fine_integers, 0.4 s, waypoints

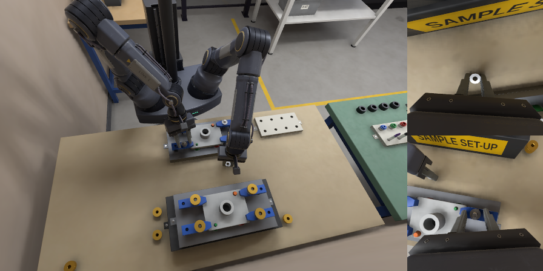R 387 -61 88, 37 4 -93, 11 -99 0, 38. L 509 102 13, 0 0 -100, -40 -92 0, 24. Base. Camera 769 -155 833, -45 21 -87, 34 94 6
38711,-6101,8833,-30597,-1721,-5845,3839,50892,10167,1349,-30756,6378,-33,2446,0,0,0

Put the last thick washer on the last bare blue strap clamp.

42430,-8531,12250,-30412,-3140,-5524,5439,48913,10891,6288,-30764,6398,-10,61,8,-9,5
